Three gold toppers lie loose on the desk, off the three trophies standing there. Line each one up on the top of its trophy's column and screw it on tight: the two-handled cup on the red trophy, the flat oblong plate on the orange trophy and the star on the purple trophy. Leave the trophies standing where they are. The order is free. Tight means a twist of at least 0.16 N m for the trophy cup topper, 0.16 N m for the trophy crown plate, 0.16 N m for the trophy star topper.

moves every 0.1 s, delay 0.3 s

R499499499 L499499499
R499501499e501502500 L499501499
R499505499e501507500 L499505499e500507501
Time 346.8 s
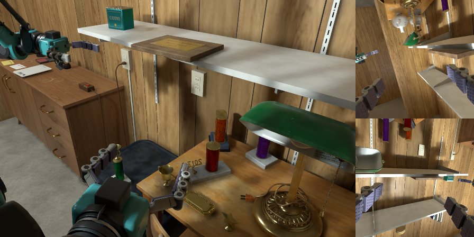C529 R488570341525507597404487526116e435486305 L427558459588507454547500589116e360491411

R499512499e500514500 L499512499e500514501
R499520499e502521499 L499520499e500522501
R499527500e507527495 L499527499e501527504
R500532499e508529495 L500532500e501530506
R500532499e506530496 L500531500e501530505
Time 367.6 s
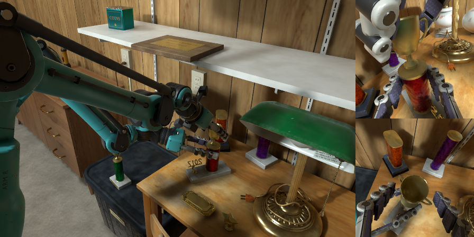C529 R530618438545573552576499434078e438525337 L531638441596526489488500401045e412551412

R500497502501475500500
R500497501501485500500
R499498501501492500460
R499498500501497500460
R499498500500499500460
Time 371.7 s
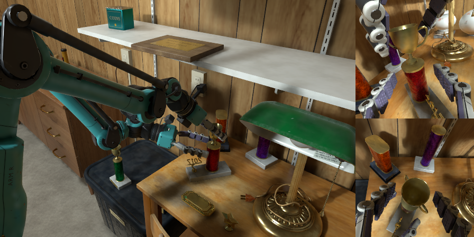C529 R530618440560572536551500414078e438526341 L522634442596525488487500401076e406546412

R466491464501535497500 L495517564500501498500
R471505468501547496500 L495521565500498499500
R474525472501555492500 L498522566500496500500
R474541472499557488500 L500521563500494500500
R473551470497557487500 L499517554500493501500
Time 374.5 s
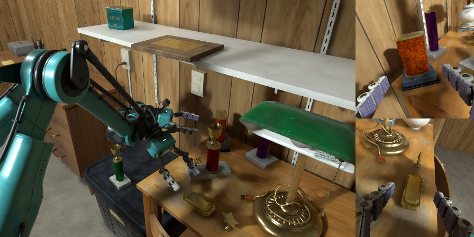C529 R507645410559557443431500428081e441545373 L521642490597521490490500401103e406566436

R512519487 L538506494
R510514489 L532505495
R506509492 L526504496
L521503497
L513501498
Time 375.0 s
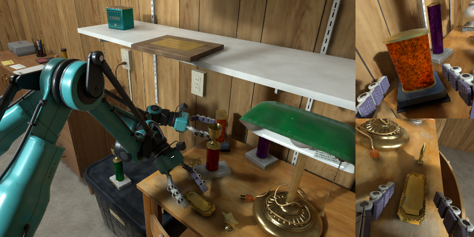C529 R514657404560557443431500428081e446550376 L539646488597521490490500401103e414576435

L506499499
hold
hold
R500498500500500500460 L500498499499500500460
R500498500500500500460 L500498499499500500460
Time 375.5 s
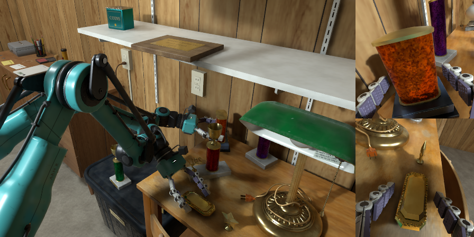C529 R515658402559557443431500428081e448551377 L546647487597521490490501401103e418581434

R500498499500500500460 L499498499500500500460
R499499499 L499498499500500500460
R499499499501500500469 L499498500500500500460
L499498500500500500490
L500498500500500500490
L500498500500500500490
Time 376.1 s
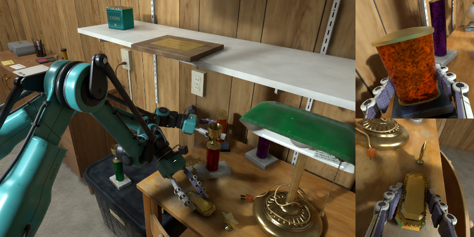C529 R515658402559557443431500428049e448551376 L546647487597521490490500401072e418581434

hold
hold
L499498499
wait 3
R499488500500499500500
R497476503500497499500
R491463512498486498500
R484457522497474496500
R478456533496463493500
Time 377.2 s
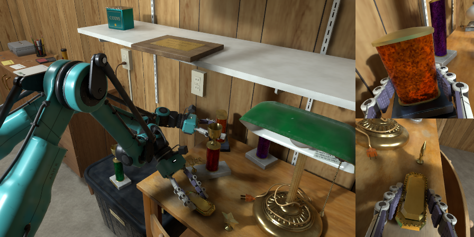C529 R515658402560557444431500427048e448551376 L546647487597521490490500401072e418581434

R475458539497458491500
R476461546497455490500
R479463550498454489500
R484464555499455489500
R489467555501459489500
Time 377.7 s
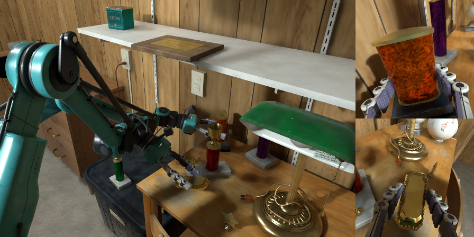C529 R509642412579551468462500407050e436539367 L546647487597521490490500401072e418581434

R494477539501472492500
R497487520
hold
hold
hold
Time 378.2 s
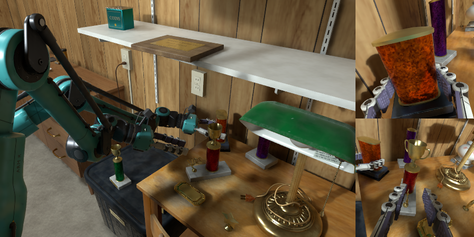C529 R502628434590539519520500402035e429532357 L546647487597521490490500401072e418581434

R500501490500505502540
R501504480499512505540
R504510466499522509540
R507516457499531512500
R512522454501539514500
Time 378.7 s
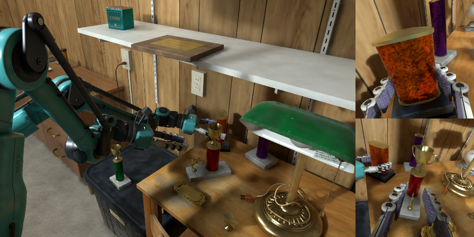C529 R502627435590538522524500403036e429531357 L546647487597521490490500401072e418581434

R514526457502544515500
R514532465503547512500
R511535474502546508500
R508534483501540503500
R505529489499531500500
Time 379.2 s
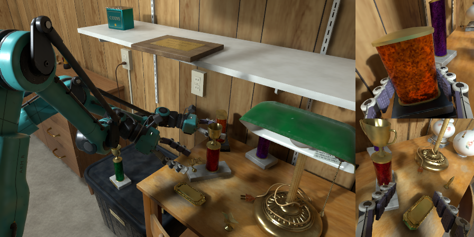C529 R506635419583553483480501402076e432533360 L546647487597521490490500401072e418581434

R502518493499520499500
R500508496
hold
hold
hold
